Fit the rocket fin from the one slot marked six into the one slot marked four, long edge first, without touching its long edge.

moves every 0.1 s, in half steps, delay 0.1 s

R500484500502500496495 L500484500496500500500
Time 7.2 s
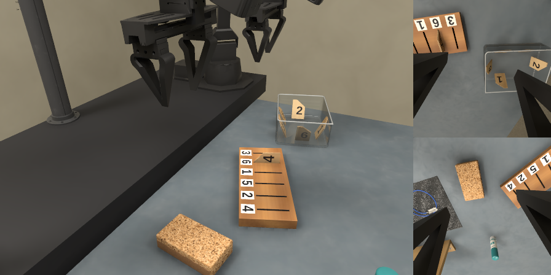C529 R490540350499600500550501586066 L529545418500600501551499586066

R509492509501498494500 L505476507494500499500
R524502523500494491495 L512464517490500497500
R544520542499486488500 L521456538
R560538559496482485495 L531450558487500498500
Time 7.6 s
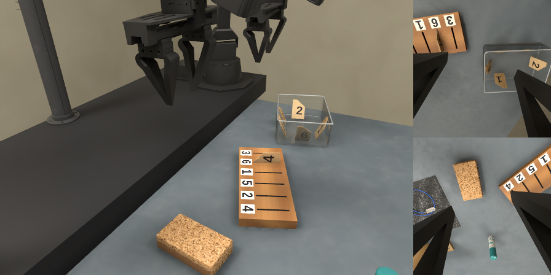C529 R491541352501600500549500587056 L530545418500600502551499586066

R569552573496478482500 L540450572
R575558582496474480495 L545456574
R578562586496472480500 L542462568
R581562588495472479495 L534466557
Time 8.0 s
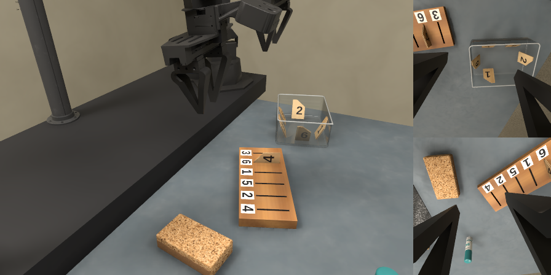C529 R501550362508600498539499592046 L536541428500600500551500586066

R581562588495474479500 L523470543
R582564590495474479495
R580566590496474480500
R581568588496474480495
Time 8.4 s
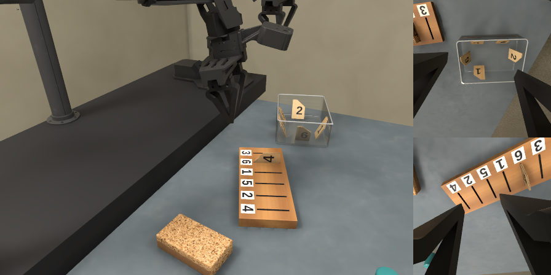C529 R512562376517598496525500597036 L540540434500600499551501586066

R579570584496474480500
R577570579496476480495
R568564565497480483500
R555554550500486487500
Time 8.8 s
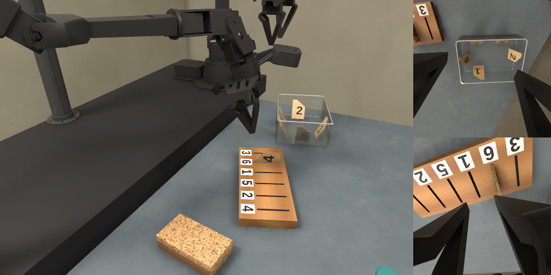C529 R524575388525597496512501599026 L540540434500600500551500586066

R540534531501492489500
hold
hold
hold
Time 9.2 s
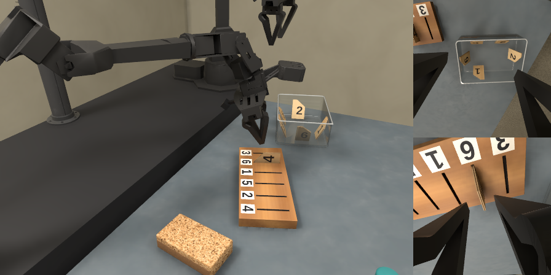C529 R528583392528596496508501600026 L540540434500600500551500586066

R508484506
R510496503502498496500
R514512498
R519528494
R522532491
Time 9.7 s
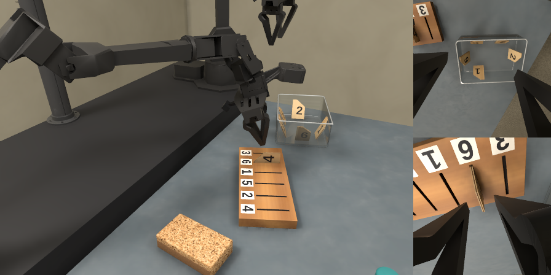C529 R529584392528596497508501600026 L540540434500600500551500586066

R526530493503502495500
R526524497
R522518500503500495500
R521506502504500493500
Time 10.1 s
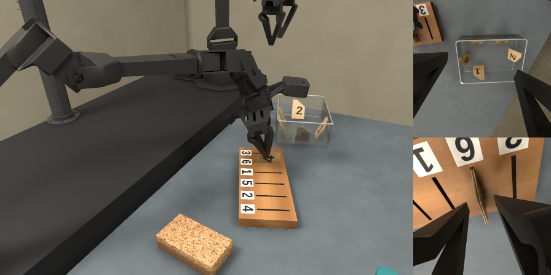C529 R531592391528596496507502600026 L540540434500600500551500586066

R518496500
hold
hold
R509486500
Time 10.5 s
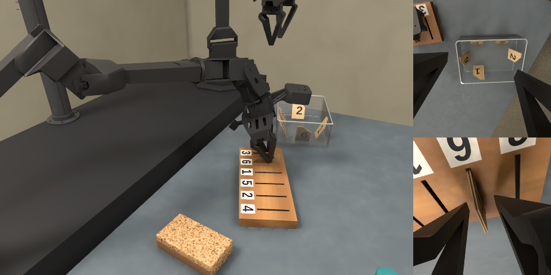C529 R533594391529596497507501600026 L540540434500600500551500586066

R507486499502500496474
hold
hold
R506486501
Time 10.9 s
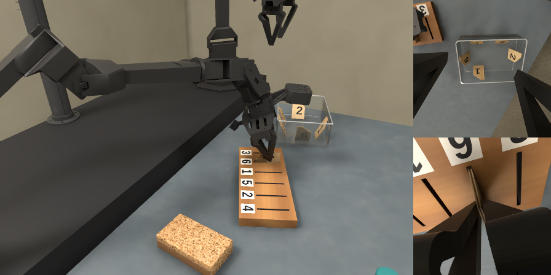C529 R533594391530595497508500600002 L540540434500600500551500586066

R506480501
R508452502504500493500
R510422503507500490500
R510406503
R509394500
R510390485504500487500
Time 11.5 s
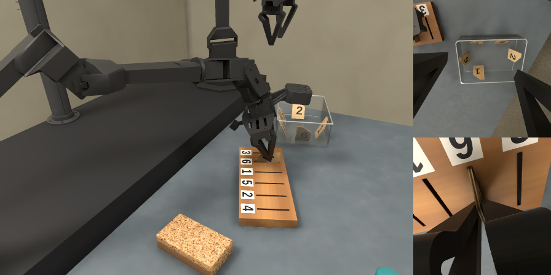C529 R533594391529596497508500600002 L540540434500600500551500586066

R510390467505500482500
R506400438504500479500
R502410416505502478500
R500416397504502475500
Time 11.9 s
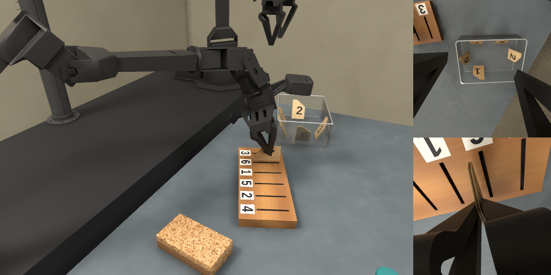C529 R532588387531595497507501600002 L540540434500600500551500586066

R499422386504502475500
R498430383502500474500
R498438385504500475500
R497448398503502477500
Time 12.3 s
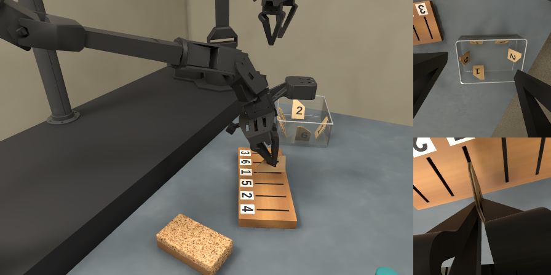C529 R531585370537593496508501600002 L540540434500600500551500586066

R500460415
R502484438501500489500
R505506458500500496500
R505502476
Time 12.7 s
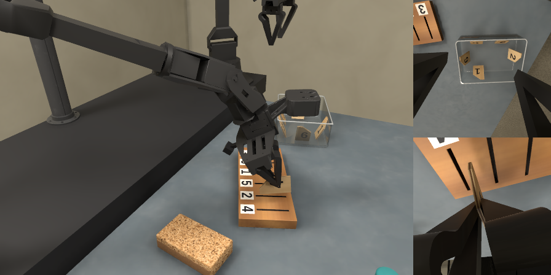C529 R530586356542591496509501600002 L540540434500600500551500586066

R505496489
hold
hold
R504494502501500498500
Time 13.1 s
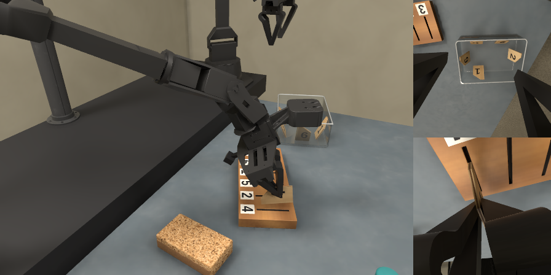C529 R530588353542591495509501600002 L540540434500600500551500586066

R503498504500498500500
R502502505
R500506504499498502500
R500506504
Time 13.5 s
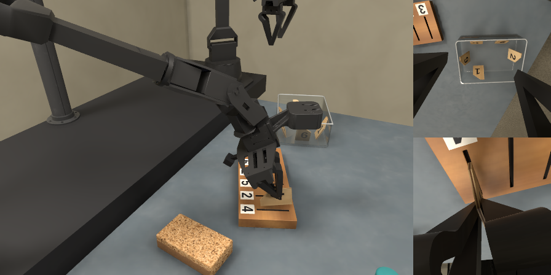C529 R530590353541591495509501600002 L540540434500600500551500586066

R500504504
R503500504500500500500
hold
R505494498
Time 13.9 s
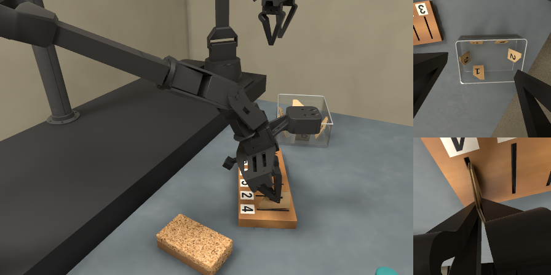C529 R529591353540591495508502600002 L540540434500600500551500586066

R506494492501502498500
R508494488501504498500
R507494486
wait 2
R507492490
hold
R506490492
R504472500503498495500
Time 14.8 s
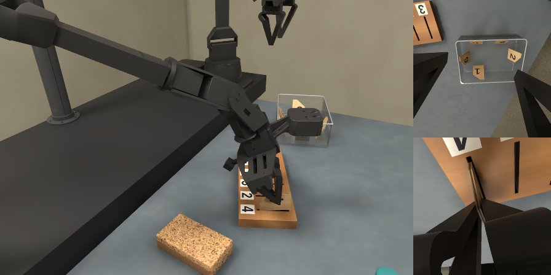C529 R529592352540591495510501600002 L540540434500600500551500586066

R504454509504496491500
R502452510504494491500
R502454510504496493500
R505468507504498497500
R507488504503500504500
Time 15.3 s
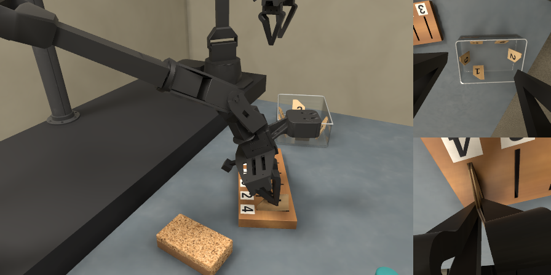C529 R528592353539592496508501600002 L540540434499600499551501586066

R511494501503500508500
R515502501504500511500
R515508501504500511500
R513506500504500509500
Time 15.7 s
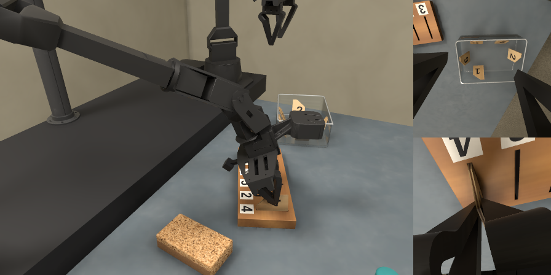C529 R528593353535594497507501600002 L540540434500600499551501586066

hold
hold
R509492500500502500500
hold
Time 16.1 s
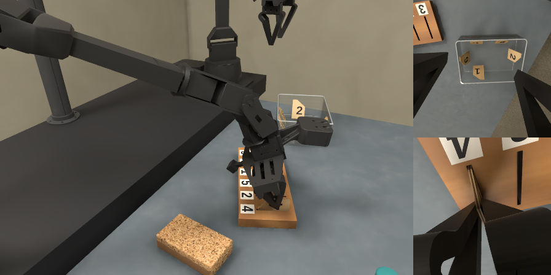C529 R529595353530595498507500600002 L540540434500600499551501586066

hold
R508474502501500494500
hold
hold
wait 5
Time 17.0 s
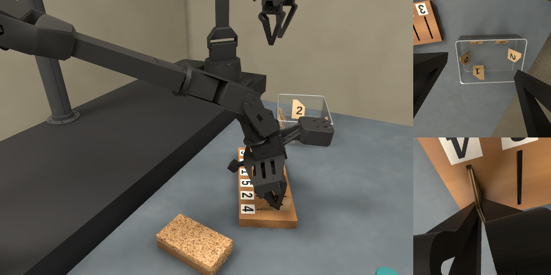C529 R529595353530595498507500600002 L540540434500600499551501586066

R508474502501500494516
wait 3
R509474504503500495500
R504454504
R500424509504498491516
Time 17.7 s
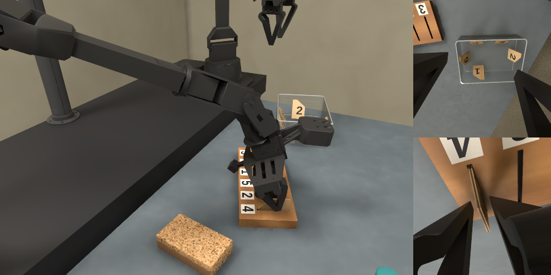C529 R529595353530595497507501600018 L540540434500600499551501586066

R493390510
R488358510504498487527
R484342510
R482338509504498487516
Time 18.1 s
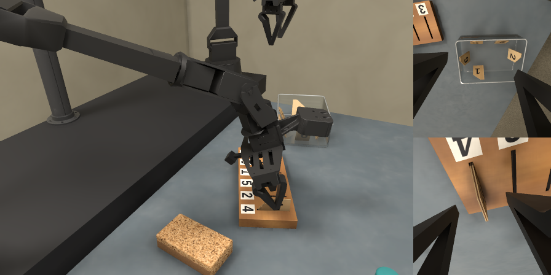C529 R528589353529596498507500600050 L540540434500600499551501586066

R482350509
R485364508
R492388507
R497412505
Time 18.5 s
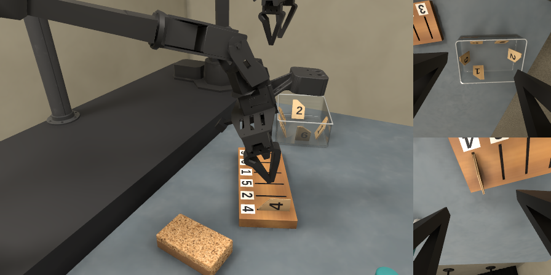C529 R524573354530595498507500600066 L540540434500600499551501586066

hold
hold
hold
hold
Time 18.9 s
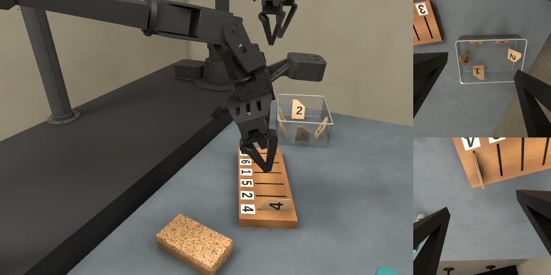C529 R523570354530595498507500600066 L540540434500600499551501586066

hold
hold
hold
hold
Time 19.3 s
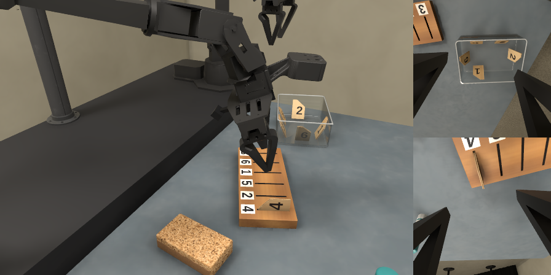C529 R523570354530595498507500600066 L540540434500600499551501586066

hold
hold
hold
hold
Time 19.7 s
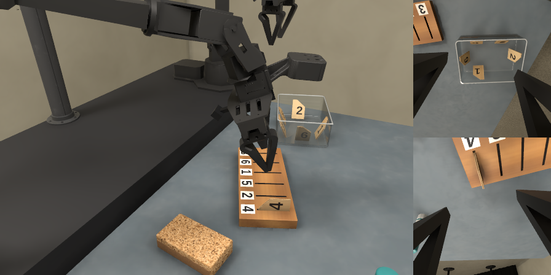C529 R523570354530595498507500600066 L540540434500600499551501586066

done
